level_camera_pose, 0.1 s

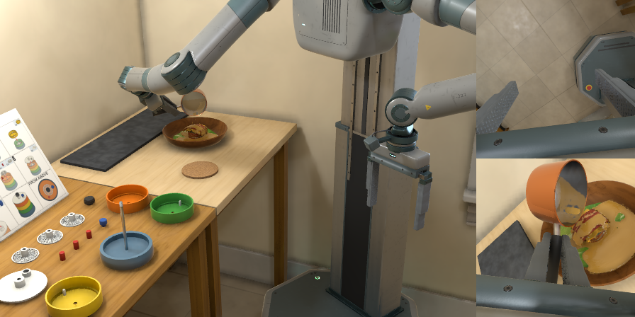R -252 763 2068, 44 65 62, 35 51 -79, 17. L 343 724 1239, 0 100 0, -60 0 80, 128. Base. Camera 877, -1 42 91, 100 3 0
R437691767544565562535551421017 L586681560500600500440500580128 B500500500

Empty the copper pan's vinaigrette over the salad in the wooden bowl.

R437690769545577546536531412000
